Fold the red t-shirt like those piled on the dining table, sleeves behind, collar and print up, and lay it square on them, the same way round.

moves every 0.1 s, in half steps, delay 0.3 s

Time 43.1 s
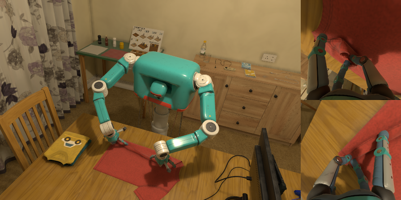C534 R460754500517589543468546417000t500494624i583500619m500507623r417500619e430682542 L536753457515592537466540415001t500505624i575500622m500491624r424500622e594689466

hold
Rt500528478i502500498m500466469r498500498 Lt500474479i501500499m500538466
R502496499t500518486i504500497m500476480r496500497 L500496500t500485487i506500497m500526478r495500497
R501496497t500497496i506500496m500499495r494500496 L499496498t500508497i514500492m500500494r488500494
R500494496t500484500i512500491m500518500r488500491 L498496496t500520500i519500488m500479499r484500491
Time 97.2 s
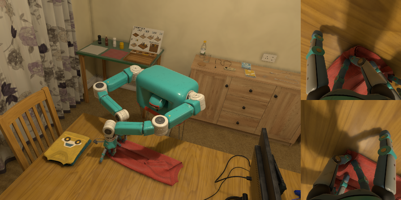C534 R469758504499600500580501440001t500493623i583500618m500508623r416500618e426696560 L456758474501600500420501560000t500504625i582500619m500491626r417500619e528696477

Li499500500r504500502
R501500502i498500501r503500501 L502498499
R503492501r502500501 L502488499501500502500i499500500
R503482501499500498500i498500501 L502474499502500503500i498500501
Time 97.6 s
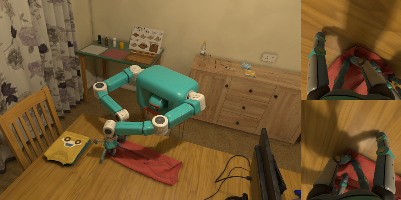C534 R469758504499600500580501440001t500493623i578500621m500508623r421500620e426696560 L456758474501600500420501560000t500504625i578500621m500491626r422500621e528696477

R504470500496500498500 L503466501500500504500
R504462500m500466469 L504462502501500506500
R509456499496500498500 L507456500503500508500
R511452498496500498500 L511452498503500508500i499500500
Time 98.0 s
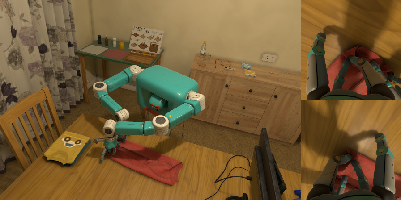C534 R469756504500600500580500440001t500493623i576500622m500508623r424500622e425695560 L456756474500600500420499560000t500504625i577500621m500491626r424500622e529695475

R514450496496500498500 L514450496503500508500
R517450494496500498500 L517450494504500507500
R519452493494500499500e506472491 L522450493505500508500
R521454492494500499500e508472490 L522452493504500510500
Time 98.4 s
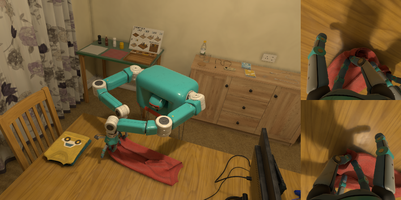C534 R471748503501600497580497440001t500493623i576500622m500508623r424500622e425691561 L457748474494600502420495559000t500504625i576500622m500491626r424500622e533691470

R524454490495500496500 L525454491503500508500
R526456489495500496500 L527456490503500508500
R529458489496500498500 L529458489505500508500
R533460489496500498500 L530460488505500508500
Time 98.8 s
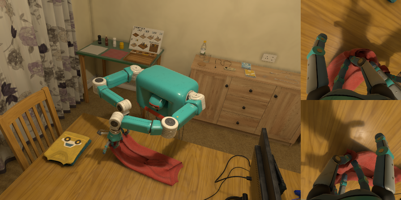C534 R474738502503600494580494440001t500493623i576500622m500508623r424500622e426685559 L461738472488599504420488559000t500504625i575500622m500491626r424500622e540687464

R535460485495500496500 L534462486503500508500
R534464486 L535464488503502508500
R521478492497500499500 L524478492
L508490497501500502500e505508497
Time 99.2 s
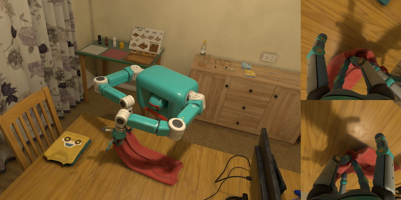C534 R480729499505599491580490441001t500493623i576500622m500508623r424500622e429682556 L467729469482598507421481559000t500504625i575500622m500491626r424500622e548685458

R501498502 L499498503e500506500
Le500504500
hold
hold
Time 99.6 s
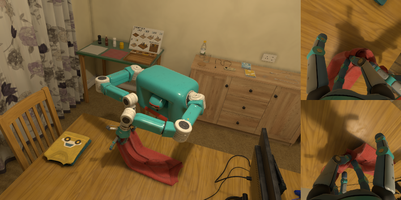C534 R485725497506599489580488441001t500493623i576500622m500508623r424500622e432679554 L471724467478597508422478559000t500504625i575500622m500491626r424500622e554684455

hold
hold
hold
hold
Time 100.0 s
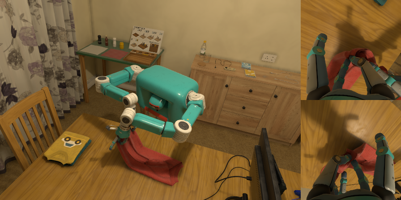C534 R485725497506599489580488441001t500493623i576500622m500508623r424500622e432679554 L471724467478597508422478559000t500504625i575500622m500491626r424500622e554684455

hold
R516484495497500499500 L517484494500500504500
R534472486496500498500 L534472486503500508500
R545468481496500498500 L545468481503500508500
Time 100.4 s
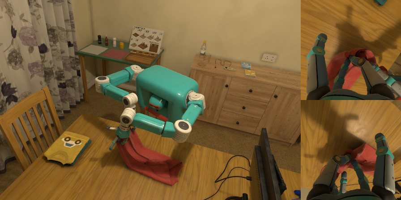C534 R485725497506599489580488441001t500493623i576500622m500508623r424500622e432679554 L471725467478597508422478559000t500504625i575500622m500491626r424500622e553684455

R545472481496500498500 L545472481504500507500
R543476483495500496500 L545474481504500507500
R545476481 L547476480504500510500
R547480480498500497500 L548480482504500510500
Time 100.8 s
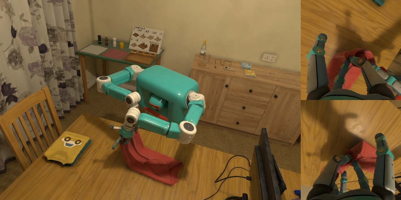C534 R491721494507599487580486441001t500493623i576500622m500508623r424500622e436677551 L477720465474596509423474559000t500504625i575500622m500491626r424500622e561684452

R548482479498500497500e540488477 L548482482503500508500
R547486480e541486482 L545486481503500505500
R543488483 L542488481502500503500
R540490485 L539488483500500504500
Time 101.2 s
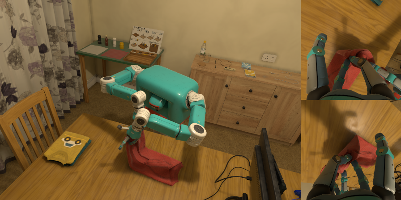C534 R500716490510598485579483442001t500493623i576500622m500508623r424500622e443675546 L486716460468594512425467558000t500504625i575500622m500491626r424500622e573683448

R535498488 L537498487
R525494487499500503500 L528494488501500502500
R519494493 L517494494
L509496499
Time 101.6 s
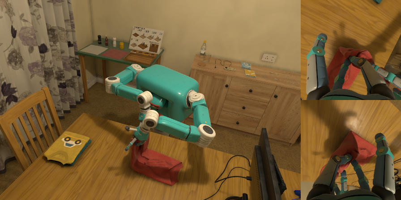C534 R509714486511598485579482442001t500493623i576500622m500508623r424500622e452673542 L495714456465593513426464557000t500504625i575500622m500491626r424500622e583683447

R503498501
hold
hold
hold
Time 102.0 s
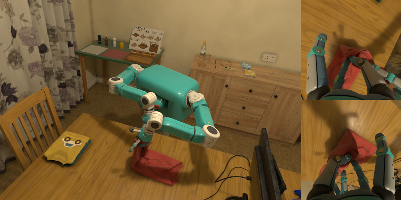C534 R513714484510598485579483442001t500493623i576500622m500508623r424500622e456672540 L499713454464592513426463557000t500504625i575500622m500491626r424500622e588683447

hold
hold
hold
hold
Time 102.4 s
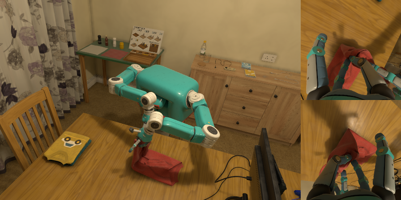C534 R513714484510598484579483442001t500493623i576500622m500508623r424500622e456672540 L499713454464592513426463557000t500504625i575500622m500491626r424500622e588683447

hold
hold
hold
hold
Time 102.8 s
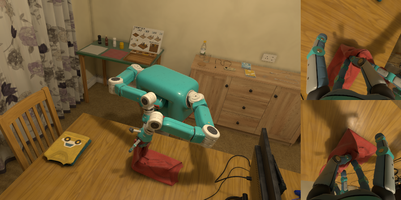C534 R513714484510598484579483442001t500493623i576500622m500508623r424500622e456672540 L499713454464592513426463557000t500504625i575500622m500491626r424500622e588683447

hold
hold
hold
hold
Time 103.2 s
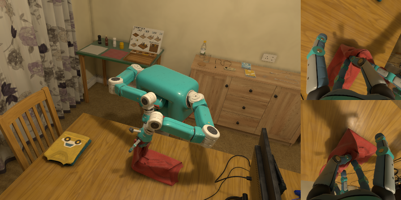C534 R513714484510598484579483442001t500493623i576500622m500508623r424500622e456672540 L499713454464592513426463557000t500504625i575500622m500491626r424500622e588683447

hold
hold
hold
hold
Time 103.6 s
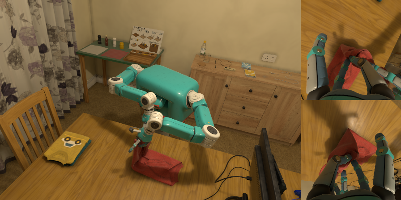C534 R513714484510598484579483442001t500493623i576500622m500508623r424500622e456672540 L499713454464592513426463557000t500504625i575500622m500491626r424500622e588683447

hold
hold
hold
hold
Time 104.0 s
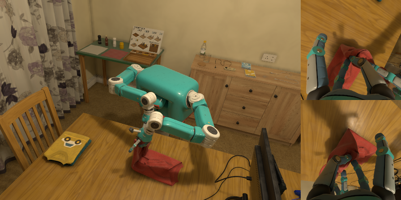C534 R513714484510598484579483442001t500493623i576500622m500508623r424500622e456672540 L499713454464592513426463557000t500504625i575500622m500491626r424500622e588683447

hold
hold
hold
R499496503 L499496503 B500500502
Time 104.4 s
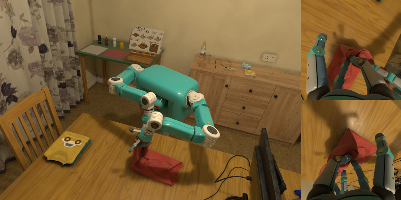C534 R513714484510598484579483442001t500493623i576500622m500508623r424500622e456672540 L499713454464592513426463557000t500504625i575500622m500491626r424500622e588683447

L498496504501502502500 B500500504
R499498503 B500500507
R499498503 L498498501 B500500509
R498496504500502500500 L495496503 B500500511
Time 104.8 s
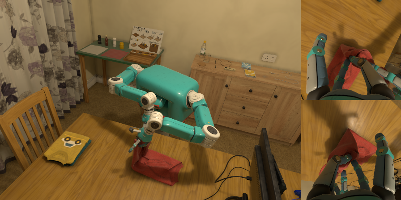C534 R513714484510598484579483442001t500493623i576500622m500508623r424500622e456672540 L499713454464592513426463557000t500504625i575500622m500491626r424500622e588683447

R493496504 L491496505500502500500 B500501512
R490498503500504500500 L490498506500504500500 B500501513
R489498504500504500500 L485498506500504500500 B500502513
R487498505500504500500 L482496508498504501500 B500502515
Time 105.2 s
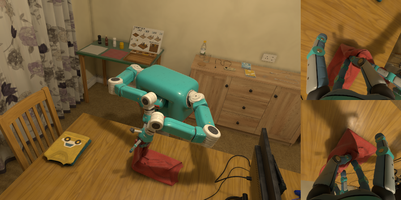C534 R514714484510598485580483443001t500493623i576500622m500508623r424500622e456672539 L500713454463592513426463556000t500504625i575500622m500491626r424500622e589683448

R485496506500506500500 L480496509498506501500 B500503516
R485496506500506500500 L479496507500506500500 B500504517
R483498507500506500500 L477496508500506500500 B500504518
R481498507500506500500 L473498509500506500500 B500505519
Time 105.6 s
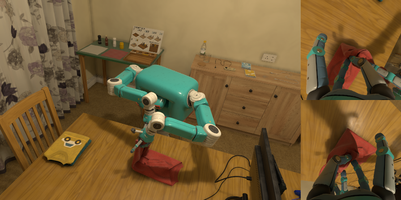C534 R515714483510598485581483444001t500493623i576500622m500508623r424500622e455672537 L501713454463592513425463555000t500504625i575500622m500491626r424500622e590683450

R481496507500506500500 L472498511500506500500 B500506520
R478496506500508500500 L472496511500508500500 B500507521
R476498506500508500500 L470496511498508501500 B499508521
R475498509500508500500 L467498510498508501500 B499509521
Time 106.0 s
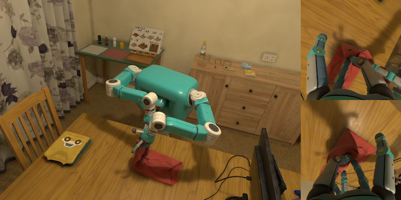C534 R515714483510598485581483444001t500493623i576500622m500508623r424500622e453673533 L502713453463592512425463555000t500504625i575500622m500491626r424500622e591684453

R476496510500510500500 L464496513500510500500 B499510523
R478496509500510500500 L466496511500510500500 B498511523
R473498508500508500500 L464498513500508500500 B498512523
R474496509500508500500 L465496515500508500500 B498513526
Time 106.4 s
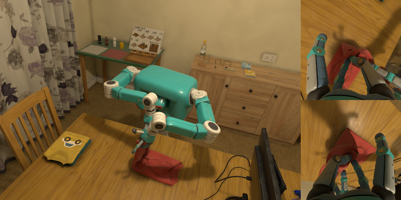C534 R516714483511598485582483445001t500493623i576500622m500508623r424500622e451673529 L503713453463592512425463554000t500504625i575500622m500491626r424500622e591683457

R475498508500508500500e477494508 L466496511500508500500 B498514525
R473498508500510500500 L462498512500510500500 B497515524
R472496510500510500500 L462496513498510501500 B497516525
R472494512500510500500 L463492515499510502500 B498517527
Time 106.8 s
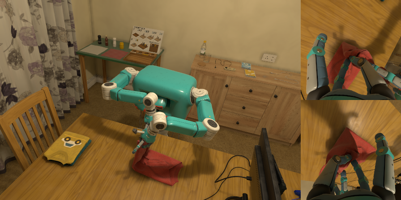C534 R516714482511598485582483445001t500493623i576500622m500508623r424500622e448673524 L503713452463592512424463554000t500504625i575500622m500491626r424500622e591683461

R476498510500508500500 L466496513500508500500 B498518527
R473498506500510500500 L464500513500510500500 B498520523
R468498511500510500500 L457498518500510500500 B498521524
R474496511500510500500 L462494516500510500500 B499522523
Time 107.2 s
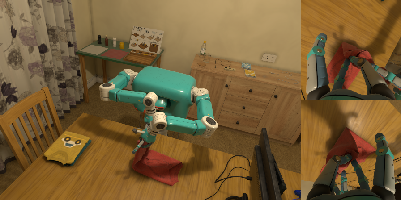C534 R517714483511598485582483446001t500493623i576500622m500508623r424500622e446672519 L504713452463592511424463554000t500504625i575500622m500491626r424500622e590683466

R475498508500510500500 L464496513500510500500 B499523522
R475498508500510500500 L465498512500508502500 B499524521
R473496510500510500500 L464496515498508502500 B499525522
R477496511500508500500 L468494514498508500500 B499525523
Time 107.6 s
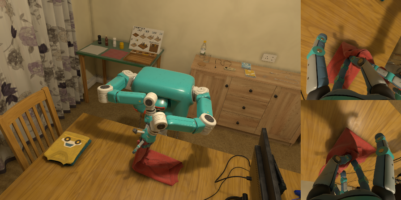C534 R517714483511598485582483445001t500493623i576500622m500508623r424500622e444673515 L504713453464592512424463554000t500504625i575500622m500491626r424500622e589682471

R479496508500506500500 L471498511500508500500 B500527521
R479498508500506500500 L471498511500508500500 B501527521
R481498508500508502500 L473496510500508500500 B501528517
R475498510500510500500 L467498512500508500500 B501529513
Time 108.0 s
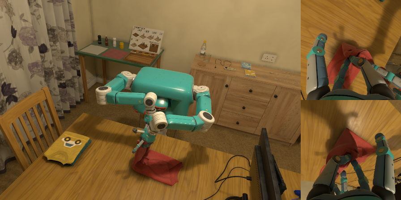C534 R516714483511598485581483444001t500493623i576500622m500508623r424500622e442673511 L503713453463592512425463554000t500504625i575500622m500491626r424500622e587681475

R477496511500508500500 L467496516500508500500 B501530517
R484496507500506500500 L478496509 B502530516
R488498506500504500500 L484498507500504500500 B502531515
R488498506500504500500 L484496508498506500500 B503532512
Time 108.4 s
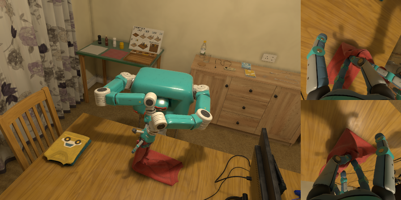C534 R516714483510598485581483444001t500493623i576500622m500508623r424500622e441673508 L502713454463592513425463555000t500504625i575500622m500491626r424500622e584680479

R484496506500504500500 L478496510498506500500 B503532511
R488496506500504500500 L484496506500504500500 B504533508
R488496506500504500500 L482498508500504500500 B504533506
R490498504500504500500 L486496508 B504533504
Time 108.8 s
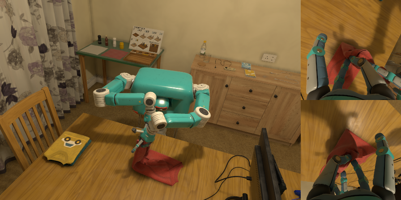C534 R516714484511598485581483444001t500493623i576500622m500508623r424500622e441673505 L502713454464592512425463555000t500504625i575500622m500491626r424500622e583680483

R492498504498504500500 L488496508500502500500
R496498504 L494496504500502500500 B505534503
R498498502 L498498502
R498496502 L498496504500502502500
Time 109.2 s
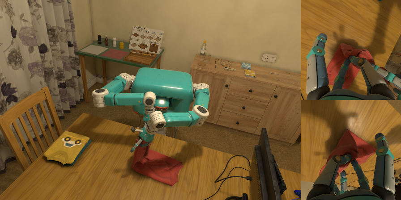C534 R515714484510598485580483443001t500493623i576500622m500508623r424500622e439673504 L501713455464592513426463556000t500504625i575500622m500491626r424500622e581679485

R494496504500502500500 L492496504
L492498502500502500500
R498498502 L496498502
hold
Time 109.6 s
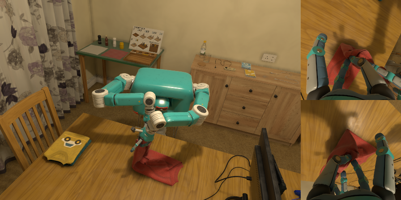C534 R515714484510598484580483443001t500493623i576500622m500508623r424500622e439673504 L501713455463592513426463556000t500504625i575500622m500491626r424500622e581679485

hold
R502496502 L502496502
L504498500
R500498502 L500498502 B500500500
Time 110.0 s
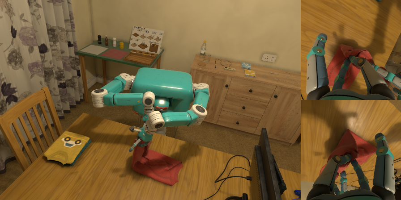C534 R514714484510598484580483442001t500493623i576500622m500508623r424500622e438673504 L499713455464592513427463557000t500504625i575500622m500491626r424500622e579679486

hold
L504492504
R494498500500502500500 L492498504500502500500
L490500500
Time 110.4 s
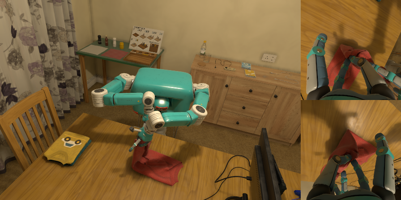C534 R514714485510598485580483442001t500493623i576500622m500508623r424500622e438673505 L499714456464592514427463557000t500504625i575500622m500491626r424500622e579679486

hold
R506494504 L506494502
R504498498 L506500498
R502498498500498500500 L504500498500498500500
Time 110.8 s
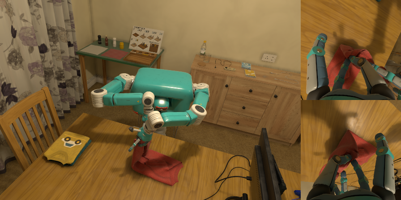C534 R513714485510598485579483441001t500493623i576500622m500508623r424500622e438673505 L498713456464592514427463558000t500504625i575500622m500491626r424500622e578678486

hold
hold
hold
L502498502
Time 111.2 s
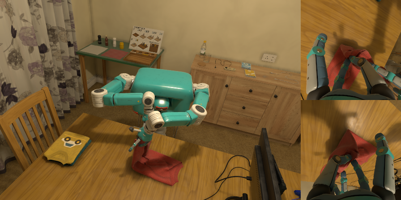C534 R513714485510598485579483442001t500493623i576500622m500508623r424500622e438673504 L499713455464592513427463557000t500504625i575500622m500491626r424500622e578679486

R502498502 L502496502
hold
hold
hold
